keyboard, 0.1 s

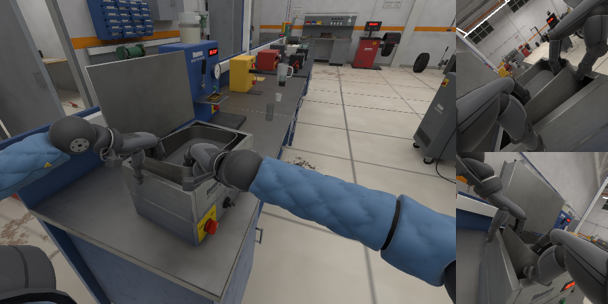R -92 337 426, -39 87 30, -29 -43 86, 12, tips 17 32 123, 25 64 124, 6 58 125, -14 58 121. L -196 345 474, 15 96 22, -52 27 -81, 37, tips 10 12 121, 23 -42 115, 6 -40 112, -13 -48 118. Head 36 32. Camera 566, 0 53 85, 100 0 0

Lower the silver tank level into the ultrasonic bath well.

R> x12 L> x16 index 0 3 -2 middle 0 1 -1
